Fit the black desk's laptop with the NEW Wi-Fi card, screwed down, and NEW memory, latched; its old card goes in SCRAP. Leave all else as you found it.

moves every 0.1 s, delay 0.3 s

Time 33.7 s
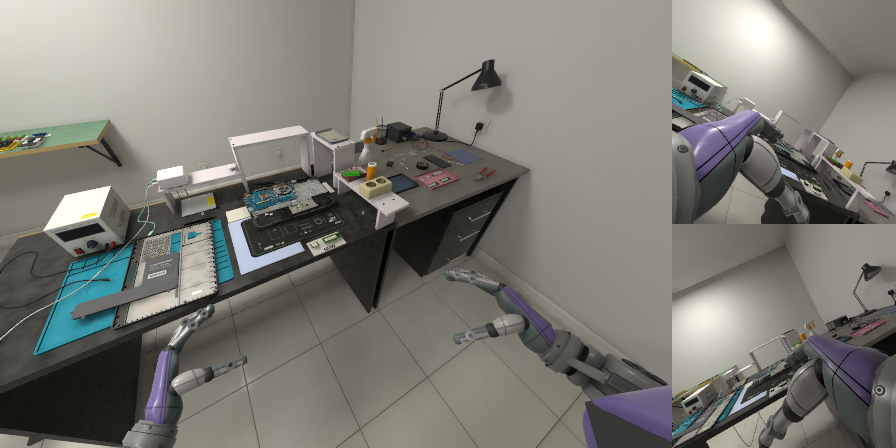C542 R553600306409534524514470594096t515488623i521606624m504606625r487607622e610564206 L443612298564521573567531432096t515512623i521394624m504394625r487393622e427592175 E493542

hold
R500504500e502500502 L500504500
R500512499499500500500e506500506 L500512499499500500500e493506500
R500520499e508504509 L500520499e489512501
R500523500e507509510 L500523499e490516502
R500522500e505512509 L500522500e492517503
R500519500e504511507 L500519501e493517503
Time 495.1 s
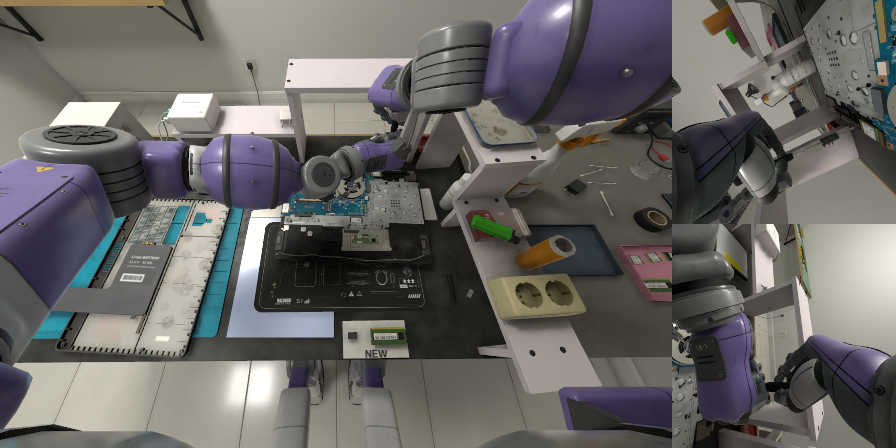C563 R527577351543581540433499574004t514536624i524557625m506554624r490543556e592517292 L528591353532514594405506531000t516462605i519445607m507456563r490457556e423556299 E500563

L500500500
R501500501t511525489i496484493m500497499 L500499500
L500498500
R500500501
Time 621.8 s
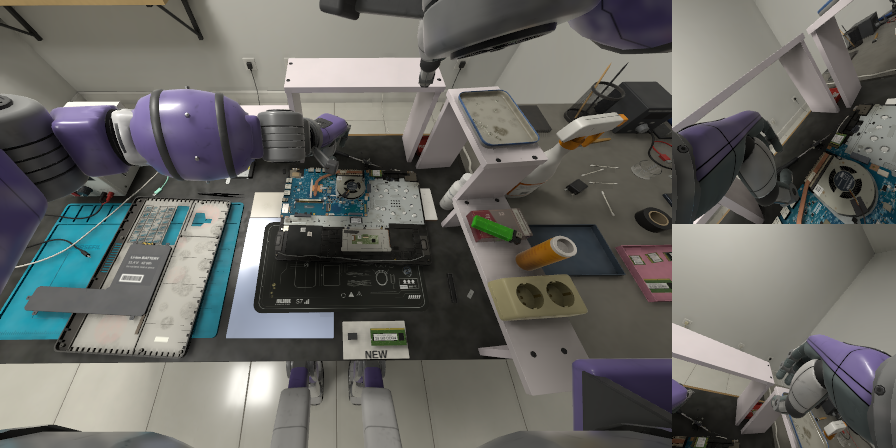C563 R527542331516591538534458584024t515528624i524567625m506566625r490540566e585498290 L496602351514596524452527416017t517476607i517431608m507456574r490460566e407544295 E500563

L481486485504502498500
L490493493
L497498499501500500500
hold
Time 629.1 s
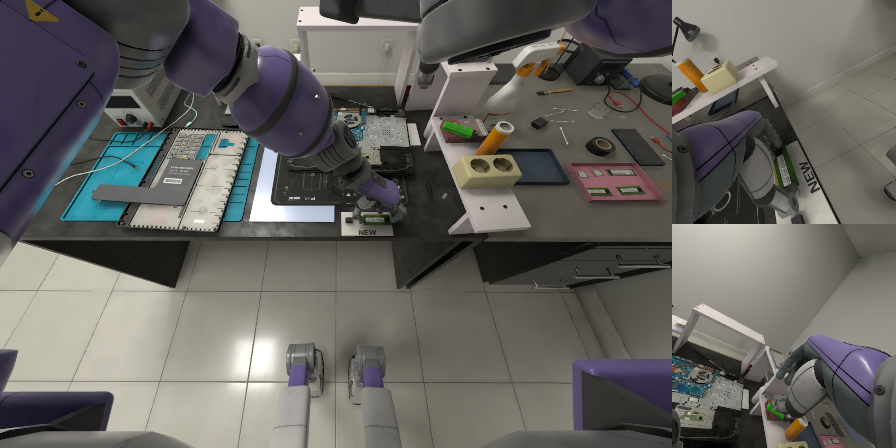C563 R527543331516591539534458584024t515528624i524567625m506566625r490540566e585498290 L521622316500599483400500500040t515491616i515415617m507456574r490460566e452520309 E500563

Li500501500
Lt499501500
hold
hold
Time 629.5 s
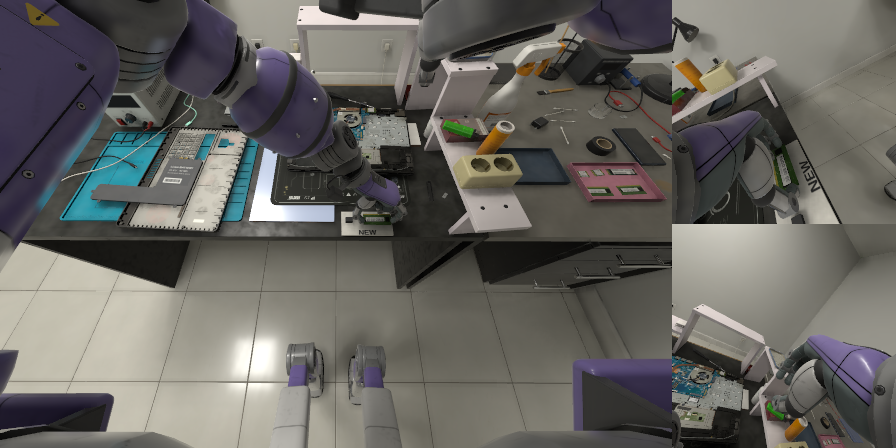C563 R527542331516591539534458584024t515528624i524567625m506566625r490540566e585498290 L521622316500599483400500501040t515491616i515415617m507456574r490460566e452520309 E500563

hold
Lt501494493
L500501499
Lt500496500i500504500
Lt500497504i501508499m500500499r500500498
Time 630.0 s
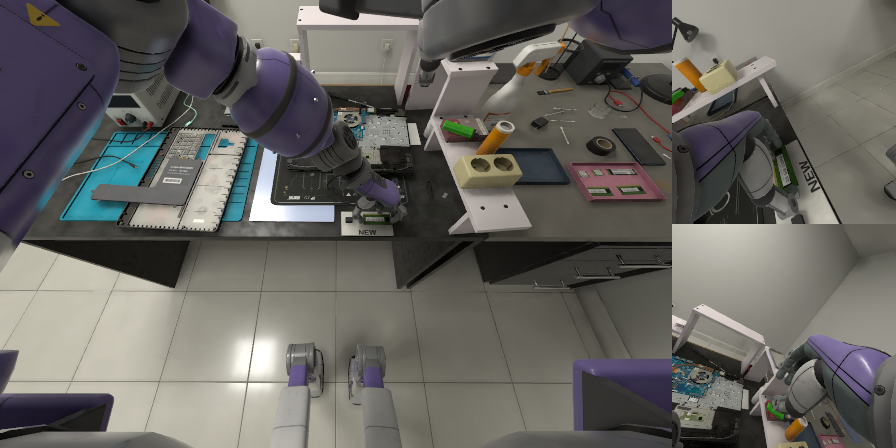C563 R527542331516591539534458584024t515528624i524567625m506566625r490540566e585498290 L521622316500599483400500501041t515492616i515415617m507456574r490460566e452520309 E500563

Lt500496504i501509498m500500497r500500497
Lt500494499i501509497
L500502500t500493498i501507497m500500497r500500497
Lt500492498i501508497m500500497r500500497
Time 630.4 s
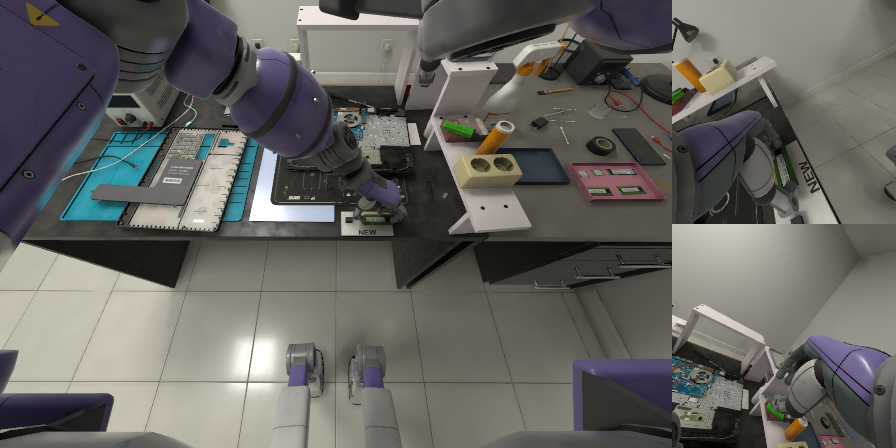C563 R527542331516591539534458584024t515528624i524567625m506566625r490540566e585498290 L521622316500599483400500501035t515488614i515418616m507456573r490459565e452520309 E500563

Lt500491499i501509498m500500497
Li501510498m500500497r500499498
Lt500489498i501511498m500500497r500499498
hold
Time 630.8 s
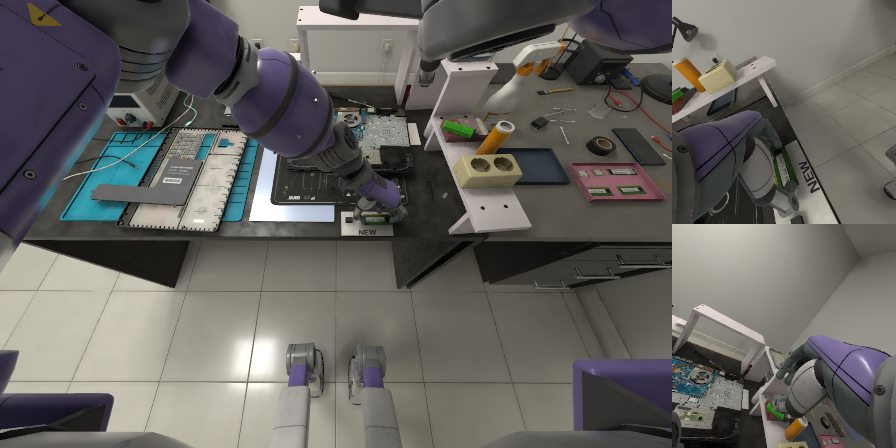C563 R527542331516591539534458584024t515528624i524567625m506566625r490540566e585498290 L521622316500599483400500501035t516488614i516419615m507456570r490459561e452520309 E500563

Lt500487498i501513497m500500498r500499498
hold
Lt501486498i502514497m500499498
L500500500
L500499500t501485497i502515496r500499499e496501500
L500497500e495500500
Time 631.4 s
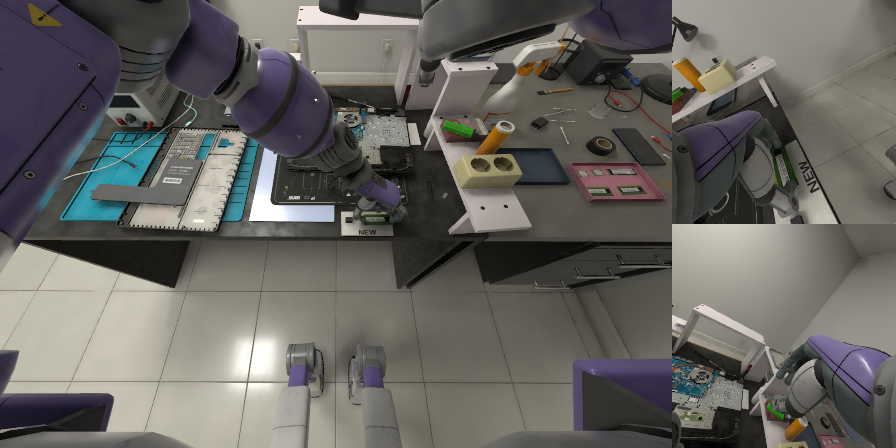C563 R527542331516591539534458584024t515528624i524567625m506566625r490540566e585498290 L521622316500599483400500501035t515488614i515419614m507456565r490458558e452520309 E500563

L500496500e496499500
L500494500e497497500
L500492500e497496500
L500493500
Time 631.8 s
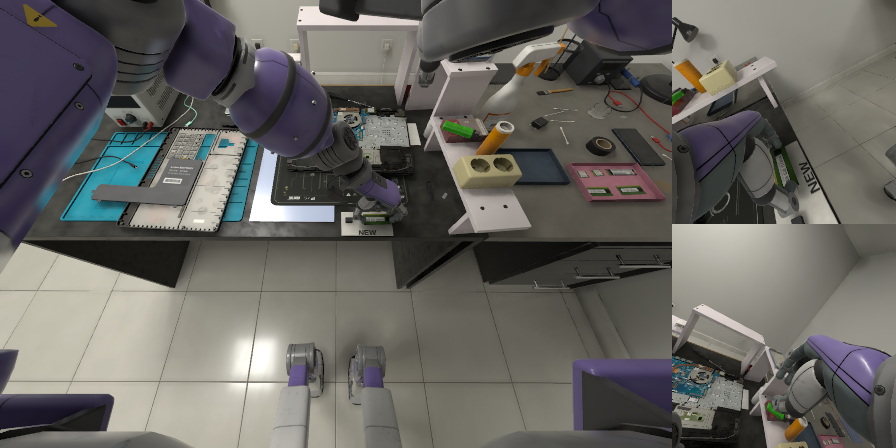C563 R527543331516591539534458584024t515528624i524567625m506566625r490540566e585498290 L521622316500599483400500501036t516488614i515419614m507455564r490457557e451520309 E500563

hold
L500499500
hold
hold
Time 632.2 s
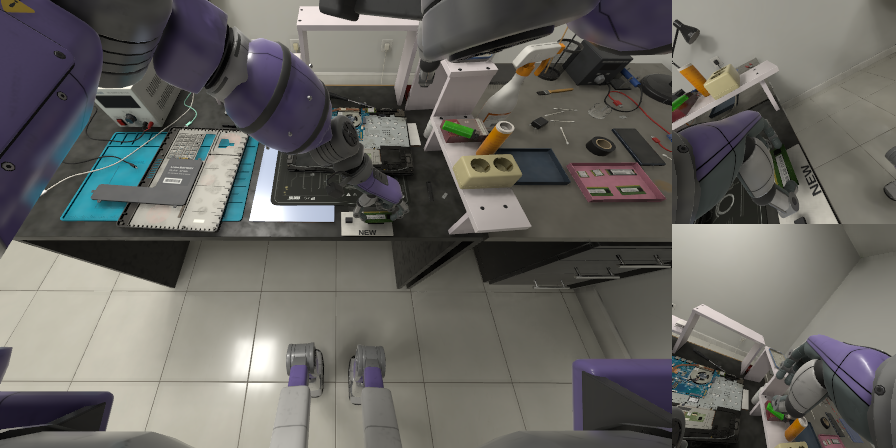C563 R527542331516591539534458584024t515528624i524567625m506566625r490540566e585498290 L521619316500599483400500501036t516488614i515419614m507455564r490457557e450519309 E500563

hold
Rt500504500i499496500m500496500 L500495500
L500489500
Ri500496500m500496500 L499481500e492486498
Rt500501500m500499500 L495477502499500500500e487486498
Rt501512497i499495499m500494498r500500499 L482480505497500500500e476491498
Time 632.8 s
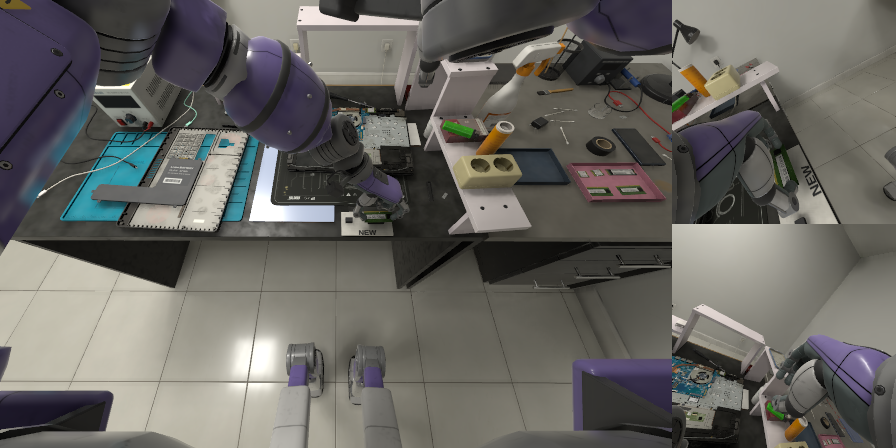C563 R527543331516591539534458584022t515528624i524566625m506566625r490540566e585498290 L521618316500599483400500501036t516488614i515419614m507455564r490457557e450518308 E500563

R499501500t500500501i500499500m500498500r500500499 L468486509496500500500e465499498
R496507500500498500500t501509498i499496499m500495499e497496500 L457491512495500500500e459504496
R492513499499497500500t503524489i498487495m499488494r500500497e494493501 L452494513494500500500e461506494
R488523497499494500500t499497501i500500501m500502501r500500501e491501506 L450494514493500500500e459510492
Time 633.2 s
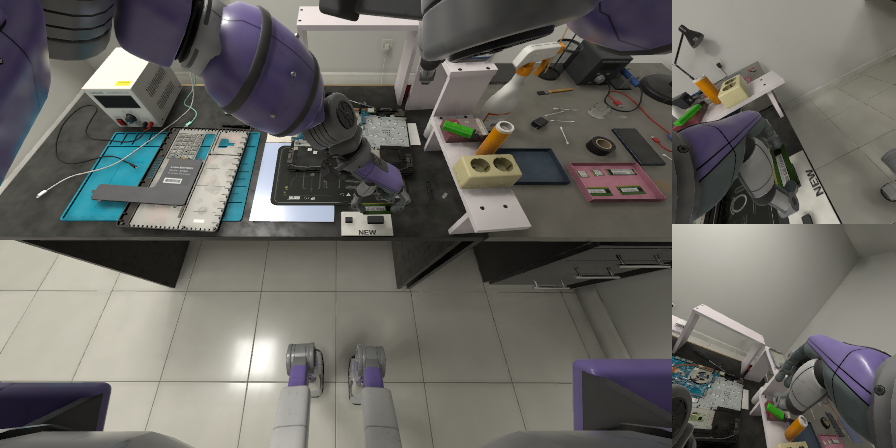C563 R527542331516591539534458584012t515534624i524561625m506561625r490540566e585498290 L518609317500598481400500501036t516488614i515419614m507455564r490457557e444513308 E500563

R483531496499492500500e490513512 L452495513493500500500e461517489
R482536497498491500500e488517514 L450495515494500500500e462519489
R481535497498491501500m500502501e488517513 L451495514494501501500e470515489
R481536496498491501500e487519513 L450494514494500501500e474515489
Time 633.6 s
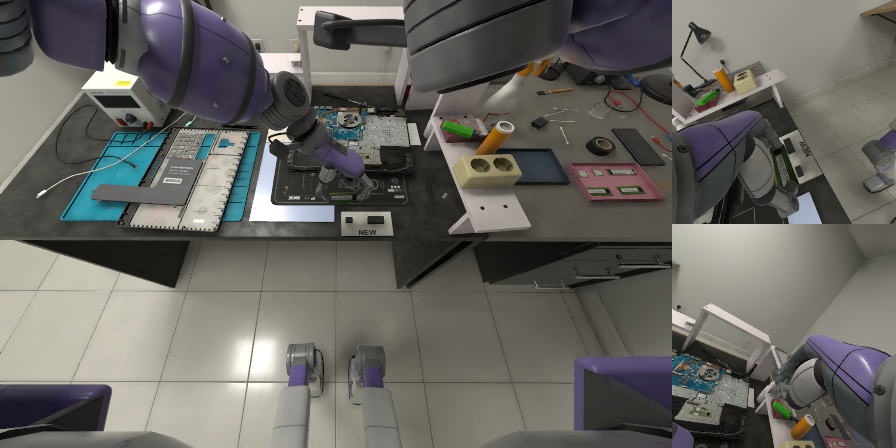C563 R524548331514591539530459586000t516546620i523556624m506553622r490540564e583497291 L498606322500596473400501501036t516488614i515419614m507455564r490457557e426515305 E500563

R481536496498491501500e486520513 L454495512494500500500e481512492
R481536496499491500500e486521512 L463496510495500500500e489507494
R481536497499491500500e486522512 L475497507496500500500
R481536497498491501500e488525509 L488499504
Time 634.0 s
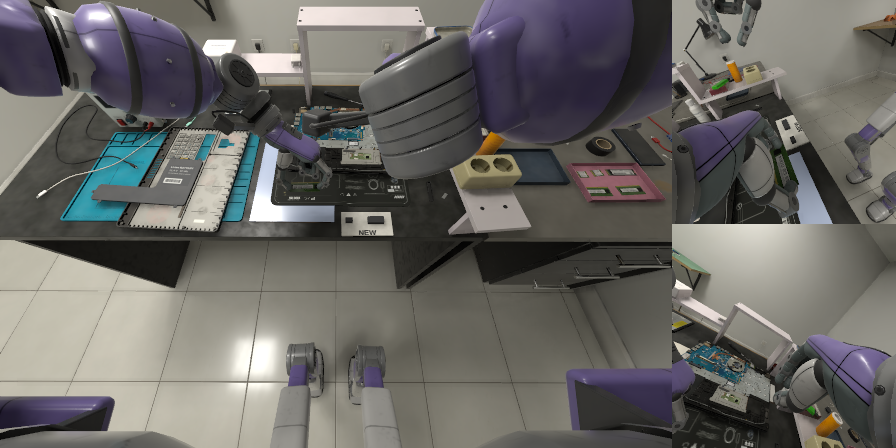C563 R515564329508592538518461590012t515533625i523560626m506560625r490540566e577505297 L476603328500593464400500501036t516488614i515419614m507455564r490457557e411523300 E500563

R481536496498491501500e491527508
R482535496498491500500e489527506
R482533497499491500500e487523505
R486527497499493501500e491515504
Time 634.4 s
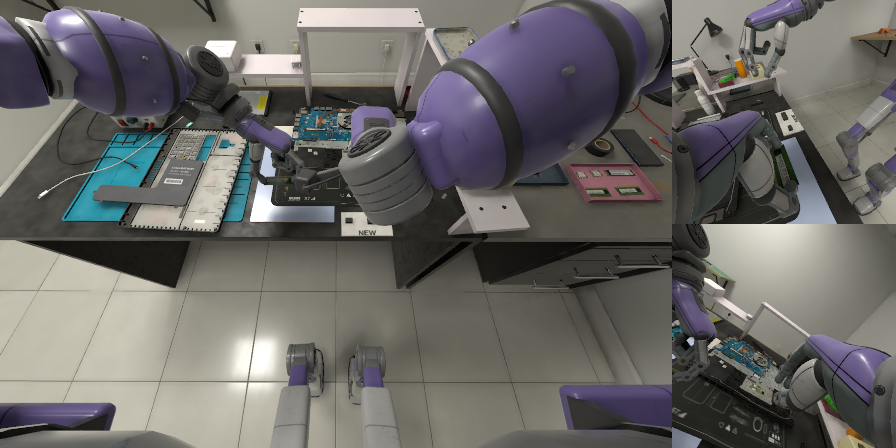C563 R507579328504593537507463593012t515533625i523560626m506560625r490540566e571516303 L465602331500591459400501501036t516488614i515419614m507455564r490457557e408525298 E500563

R491518498499496501500
R495508499 L500499500
R499502500500499500500
hold
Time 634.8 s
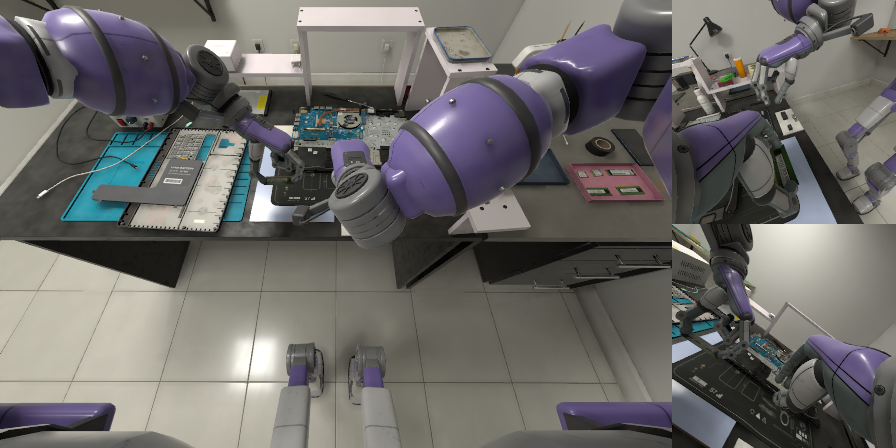C563 R499594326498594535494465594012t515533625i523560626m506560625r490540566e566525305 L465602331500591459400500501036t516488614i515419614m507455564r490457557e408525298 E500563

hold
hold
hold
hold
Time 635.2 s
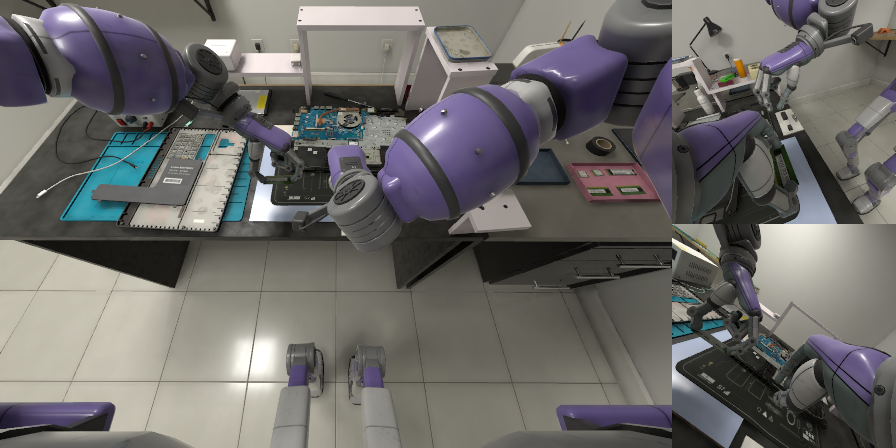C563 R497596326497594534492466594012t515533625i523560626m506560625r490540566e566526305 L465602331500591459400500501036t516488614i515419614m507455564r490457557e408525298 E500563

R500499501
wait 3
B504501500
B513503499
B527505497
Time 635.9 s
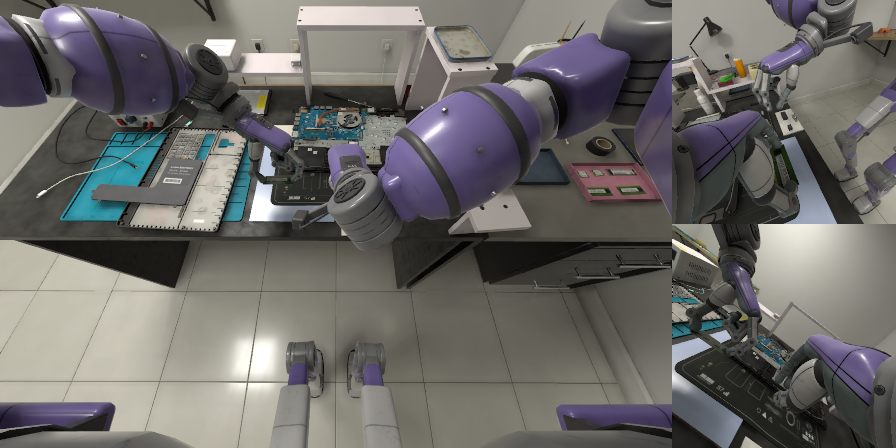C563 R497596326497594534493466594012t515533625i523560626m506560625r490540566e566526305 L465602331500591459400500501036t516488614i515419614m507455564r490457557e408525298 E500563

B540507495
B551509494
B556511494
B559512494
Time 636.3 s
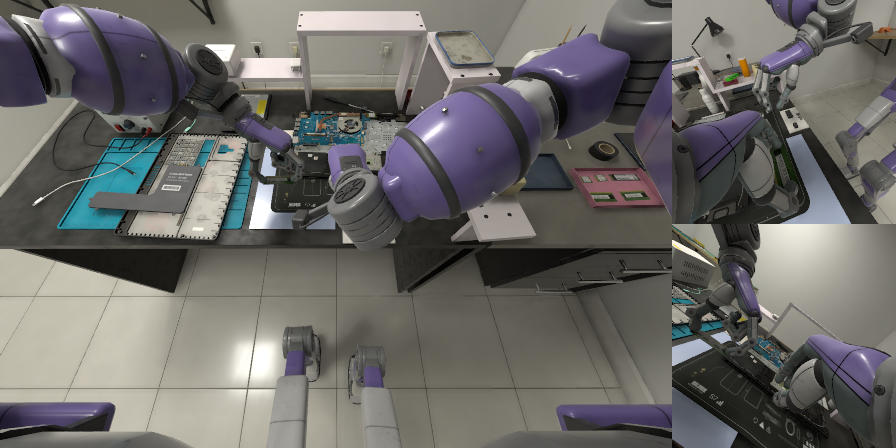C562 R497596327497594535493465593012t515533625i523560626m506560625r490540566e566526304 L465602331500591460400500501036t516488614i515419614m507455564r490457557e408525297 E500563

B557511494
B552510494
B543508495
B532506497
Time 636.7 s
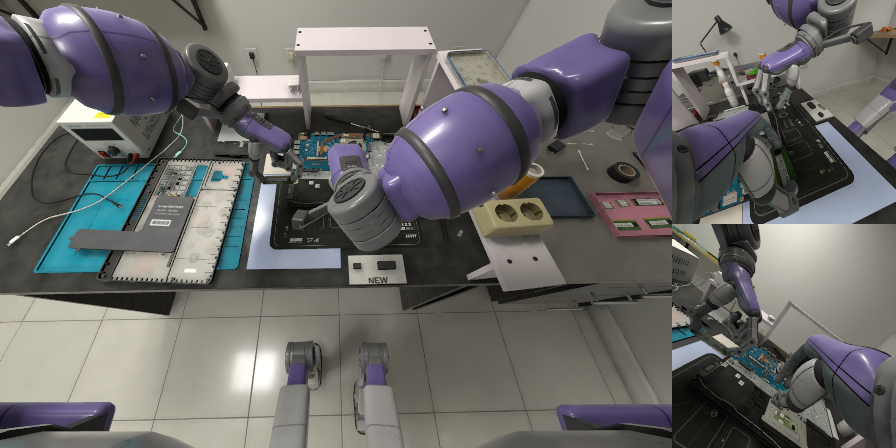C563 R497596326497594534493466594012t515533625i523560626m506560625r490540566e566526302 L465602331500591459400500501036t516488614i515419614m507455564r490457557e409525295 E500563

B519503498
hold
hold
hold
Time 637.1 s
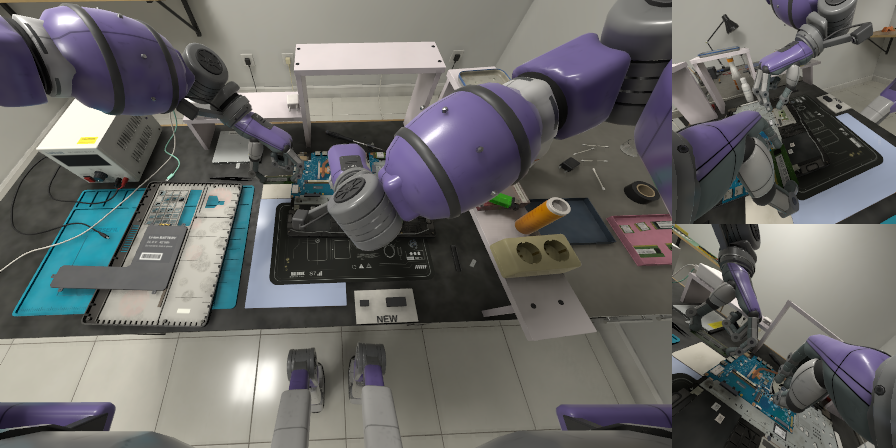C563 R497596326498594534493466594012t515533625i523560626m506560625r490540566e566526303 L465602331500591459400500501036t516488614i515419614m507455564r490457557e408525297 E500563

hold
hold
hold
hold
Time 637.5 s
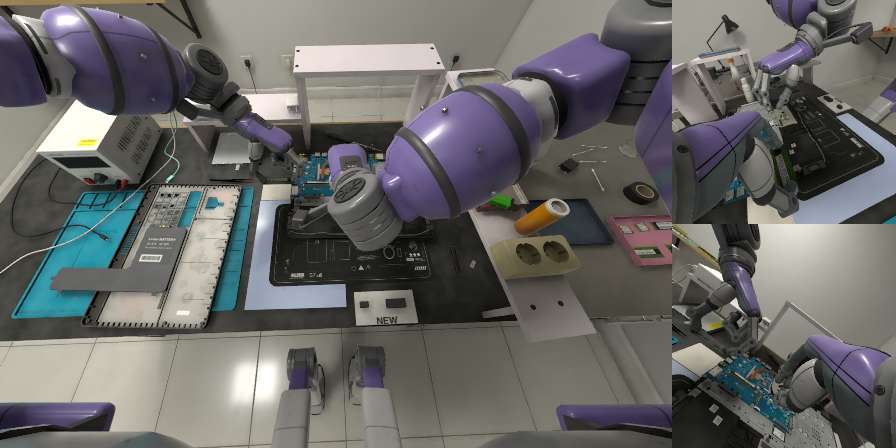C563 R497596326497594534493466594012t515533625i523560626m506560625r490540566e566526306 L465602331500591459400500501036t516488614i515419614m507455564r490457557e408525299 E500563

R501506495499499500500 L507503501499500500500
R501514490499498500500 L515506503498501500500
R502524484498497500500 L525511505497501501500
R502529481498497500500e496520500 L531513506496501501500
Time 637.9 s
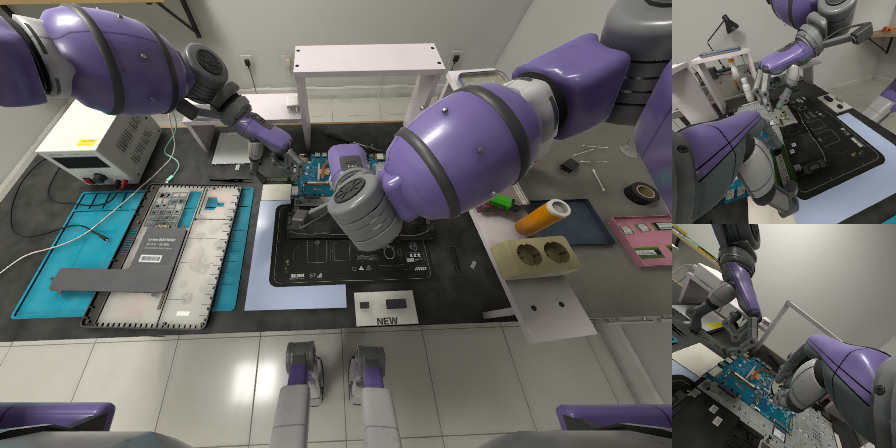C563 R497596326497594534492466594012t515533625i523560626m506560625r490540566e566526305 L465602331500591459400500501036t516488614i515419614m507455564r490457557e408525298 E500563

R502530484498498500500e495520500 L534515506495502501500
R501526491499499500500e500524497 L531514506496501501500
R500523496e504526495 L522514504497501500500
R500518498e503520495 L511512503
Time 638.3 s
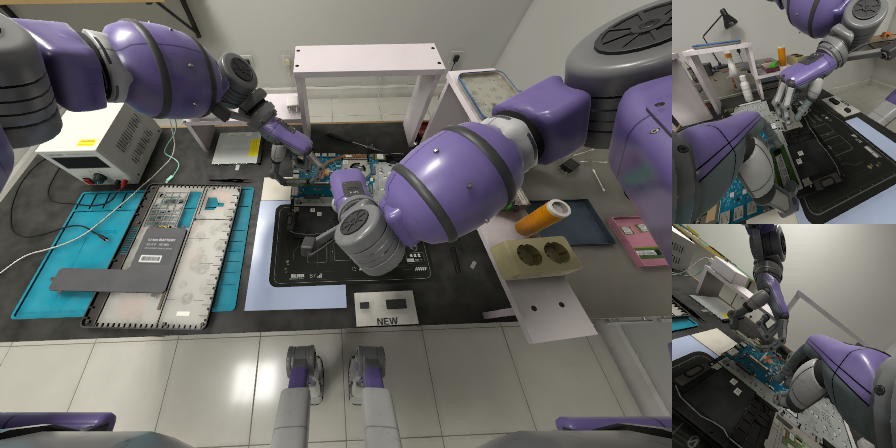C563 R498607319496595531489468594012t515533625i523560626m506560625r490540566e565533305 L476607333498589454400499503036t516488614i515419614m507455564r490457557e418529303 E500563

R500514499e503514496 L504512502
R500510500e504512496 L501511501
R500508500e505512496 L500509500
R501509500e504511496 L500506501
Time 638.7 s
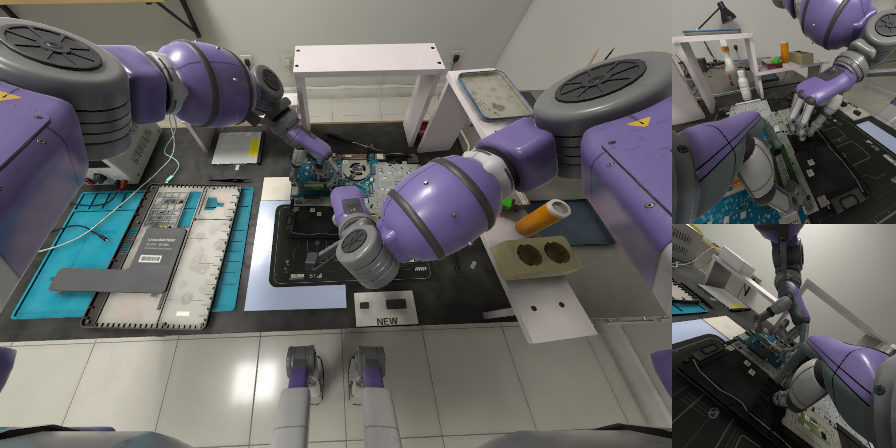C563 R498616317496595531488469594012t515533625i523560626m506560625r490540566e565543303 L484612334497587451400499504036t516488614i515419614m507455564r490457557e430537306 E500563

R502510501t501497501
R502510501t501494502
Rt501491503
Rt501488503
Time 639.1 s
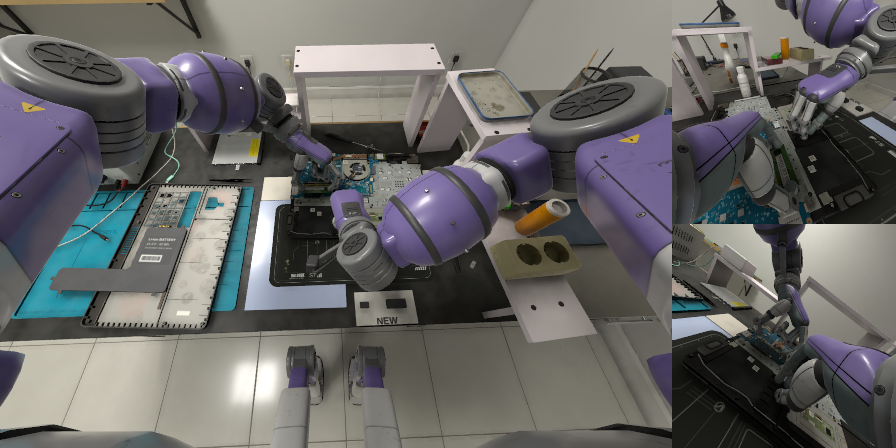C563 R498618317496595531488469594006t515539623i523560626m506560625r490540566e567547302 L484616335497587451400499504036t516488614i515419614m507455564r490457557e432540307 E500563

Rt501486504
Rt501484504
Rt500482504
Rt500481504
Rt500480504
Rt500479505
Rt500478505
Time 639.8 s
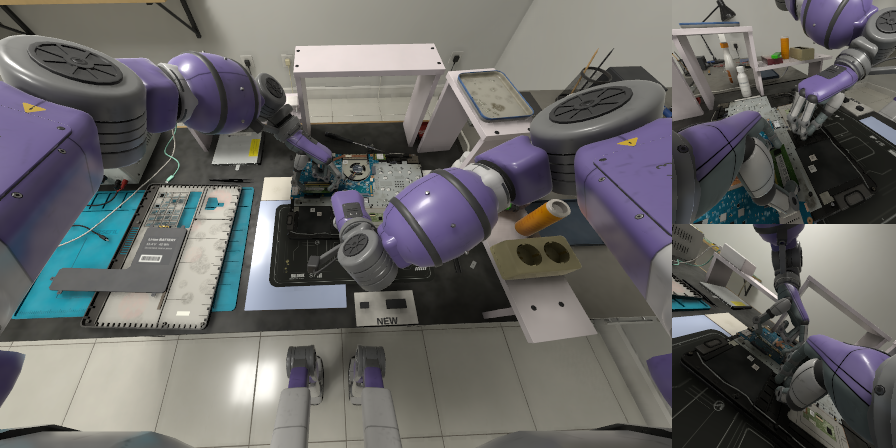C563 R498618317495595532488468594005t515540622i523560626m506560625r490540566e568548302 L484616335497587451400499504036t516488614i515419614m507455564r490457557e432540306 E500563

Rt500476505 L499503502499500500500
Rt500475504 L499505504
Rt501474504 L500505505
Rt501473504 L500503505499499500500
Rt500473504 L500502504
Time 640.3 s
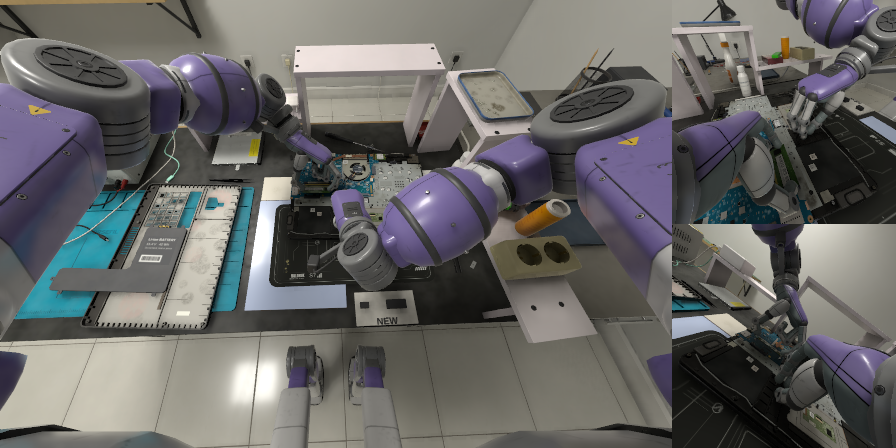C563 R498618318495595532489468594006t515539623i523560626m506560625r490540566e568547302 L484617335497587450400499504036t516488614i515419614m507455564r490457557e433540306 E500563

Rt500472504 L500502504
Rt500471503
Rt500470503
Rt500469503
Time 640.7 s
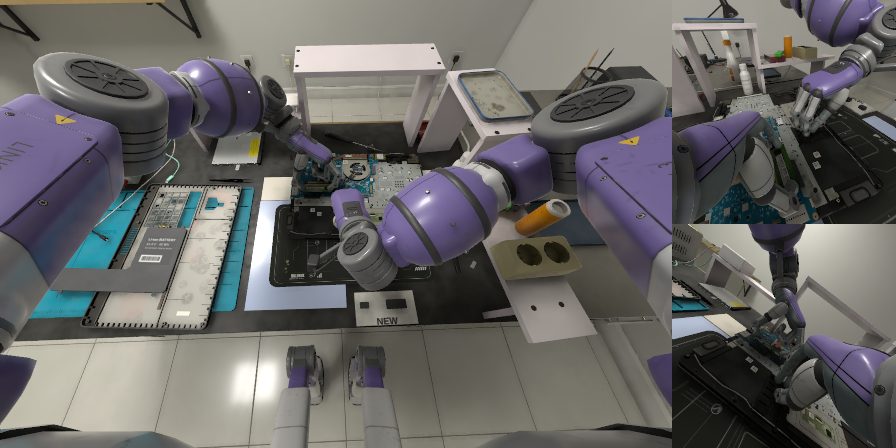C563 R498618318495595532489468594007t516538623i523560626m506560625r490540566e568547302 L484618337498586449400500503036t517488614i515419614m507455564r490457557e436543306 E500563

Rt500469503
Rt500468503
hold
Rt500467503
hold
Rt500467502
R501511497 L499501501
hold
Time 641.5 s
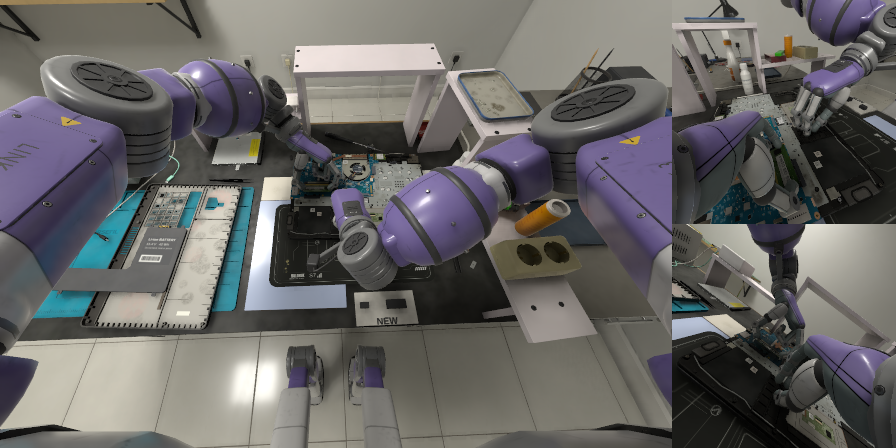C563 R498618318495595532489467594010t515535624i523560626m506560625r490540566e568547302 L484618337498586449400500503036t517488614i515419614m507455564r490457557e436544306 E500563

L499502502
L499502503
hold
Rt500469503
hold
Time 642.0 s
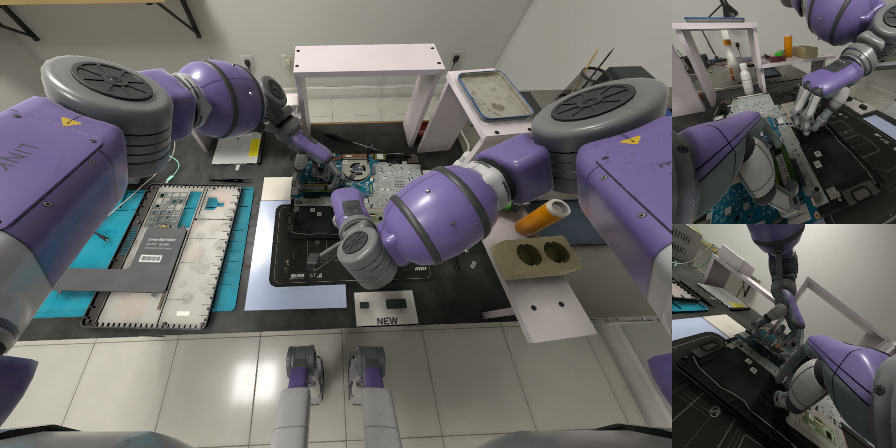C563 R498618318495595532489468594011t515534623i523560626m506560625r490540566e568547302 L484618337498586449400500503036t517488614i515419614m507455564r490457557e437544306 E500563

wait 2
Rt500469502 L498500503497500500500
L498499504493500500500
L499500504492500500500
Rt500470502 L499500502494500500500
